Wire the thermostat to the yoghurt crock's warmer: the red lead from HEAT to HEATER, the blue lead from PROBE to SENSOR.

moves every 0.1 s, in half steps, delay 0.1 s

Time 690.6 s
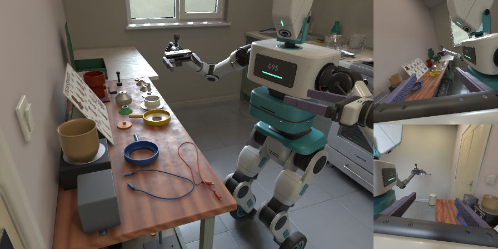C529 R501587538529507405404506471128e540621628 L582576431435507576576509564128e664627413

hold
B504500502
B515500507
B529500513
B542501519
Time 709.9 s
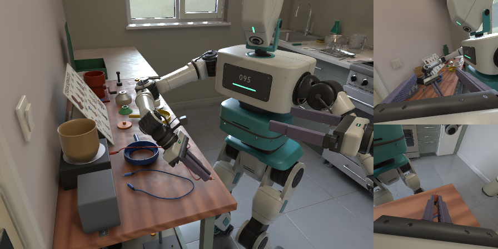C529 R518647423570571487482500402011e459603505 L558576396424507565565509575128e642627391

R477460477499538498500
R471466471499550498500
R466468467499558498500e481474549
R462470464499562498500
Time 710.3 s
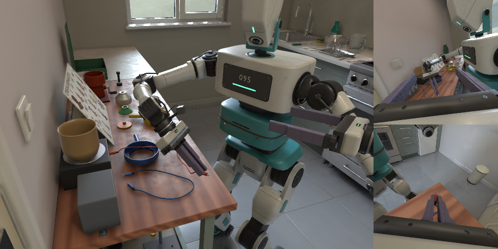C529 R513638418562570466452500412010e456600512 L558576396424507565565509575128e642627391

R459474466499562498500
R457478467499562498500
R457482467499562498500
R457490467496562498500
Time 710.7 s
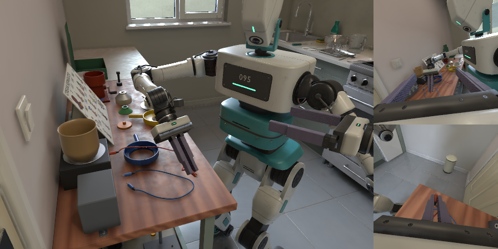C529 R504633410540569440417500444010e452593521 L558576396424507565565509575128e642627391

R454496467496562498500
R453502468496560498500
R453504468496560500500
R451506469496560500500
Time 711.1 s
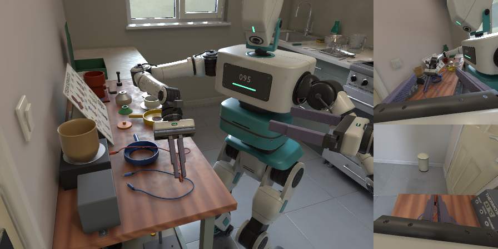C529 R494633403511567427401500486010e452591520 L558576396424507565565509575128e642627391

R450506472496560500500
R449506473496560500500
R450510474496562500500
R449514477500562500500
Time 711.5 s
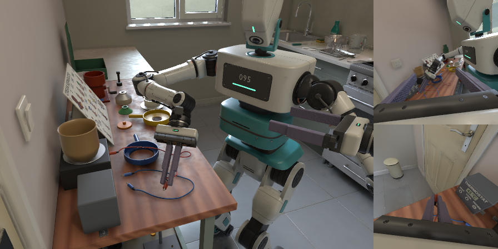C529 R483634397477565428405500531010e456597510 L558576396424507565565509575128e642627391

R448522480502562499500e539508421
R449526482503560498500
R452528482505560497500e549494422
R453530484506560494500e550472421
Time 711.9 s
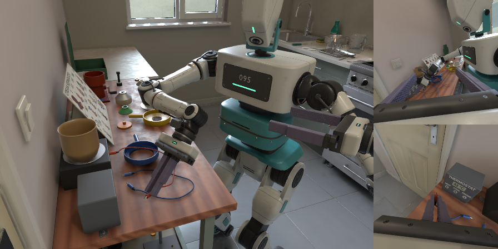C529 R472639392448567447429500570010e464600493 L558576396424507565565509575128e642627391

R458526485504554495500e548460429
R465522488502546496500e547466442
R474514492501532497500e536480459
R484508496501520497500
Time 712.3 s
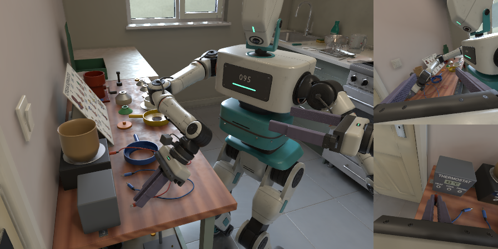C529 R463644389434570472461500592010e475593477 L558576396424507565565509575128e642627391

R493506500
R500502500500502500500
hold
hold
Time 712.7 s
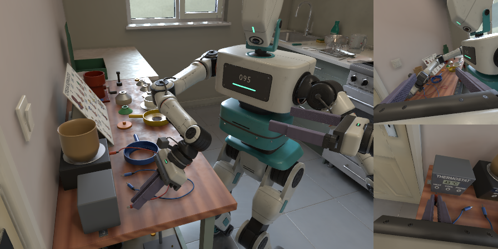C529 R462645389433570477467500594010e478592474 L558576396424507565565509575128e642627391

R493500497
R488500496
R484500493
R480500494
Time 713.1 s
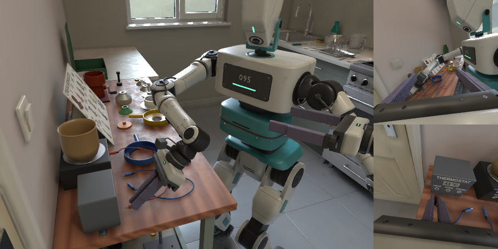C529 R460645388433570477467500594010e479592474 L558576396424507565565509575128e642627391

R481500492
R485500495
R488500496
R488498496
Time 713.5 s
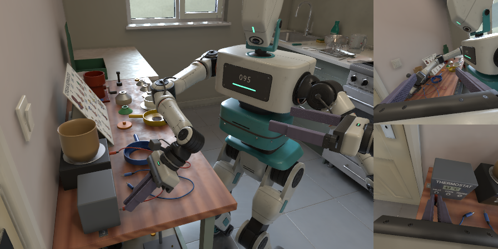C529 R456645387433570477467500594010e479592474 L558576396424507565565509575128e642627391

R486498497498502501500
R479498496498502504500
R470500497
R466500497499502505500
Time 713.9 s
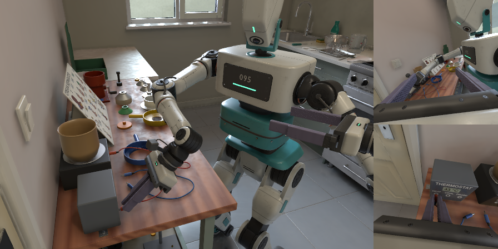C529 R455645387433571477467500595010e479592474 L559576396424507565565510575128e642627391

R458498497498504508500
R454498497
R452498498498504508500
R450498498496504509500
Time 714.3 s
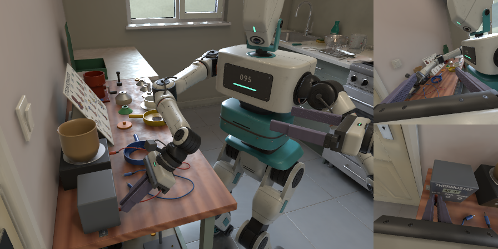C529 R454645386433571477468499595010e479592474 L559576396424506565565510575128e642627391

hold
R448498499
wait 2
R462498499497504507500
R477498497498502504500
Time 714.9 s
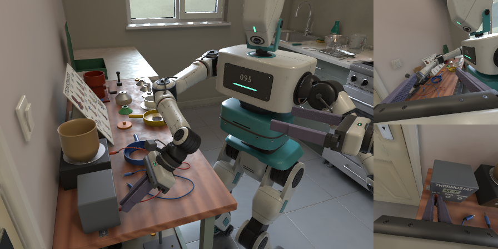C529 R454645386433571477467500595010e479592474 L559576396424506565565510575128e642627391

R492500498499500503500
R503500498500498500500
R506500499
hold
